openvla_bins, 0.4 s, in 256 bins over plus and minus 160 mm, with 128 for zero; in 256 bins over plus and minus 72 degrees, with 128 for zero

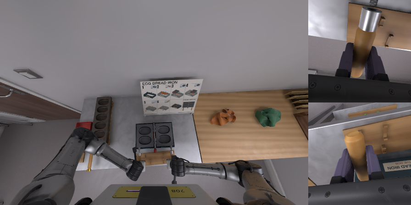R 130 419 723, 0 37 93, -100 5 -2, 24. L -104 430 718, 0 36 93, 100 -5 2, 24. Base. Head 0 69. Camera 916, 0 -36 -93

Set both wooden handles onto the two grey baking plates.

128 118 132 129 128 128 0 127 118 132 128 128 128 0 128 128 128 128 128
